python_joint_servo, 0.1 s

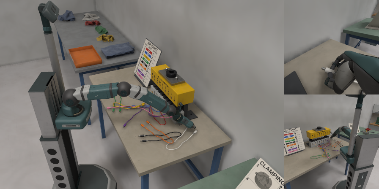R joints -2 75 52 10 63, 861 66 849, 33 55 -77, 70 -69 -19, 2, tips 18 34 106, 19 58 108, 7 44 63. Torso joints 669. Base. Camera 516 -1315 2060, 0 83 -56, 100 0 -1
arm.servo_j([-0.036, 1.310, 0.904, 0.169, 1.105])
arm.gripper.move(0.002)
arm.move_thumb(0.018, 0.034, 0.106)
arm.move_index(0.019, 0.058, 0.108)
arm.move_middle(0.007, 0.044, 0.063)
torso.move(0.669)
base.move(0.000, 0.000, 0.000)

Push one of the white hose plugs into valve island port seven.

arm.gripper.move(0.000)
arm.move_thumb(0.019, 0.043, 0.101)
arm.move_index(0.021, 0.046, 0.102)
